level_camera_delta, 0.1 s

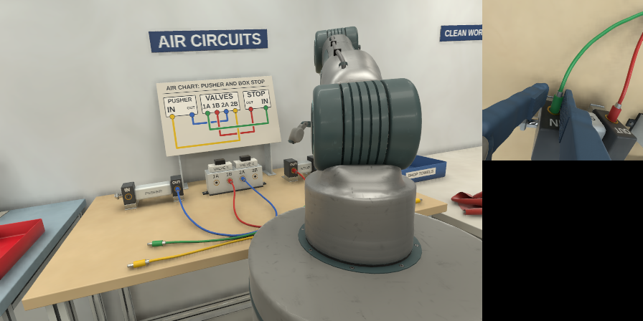R 296 317 1063, -16 99 -4, -95 -16 -26, 24. Base. Camera 1230, -2 24 97, 100 8 0

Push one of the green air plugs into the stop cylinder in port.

R500482496500500500500 B500500500
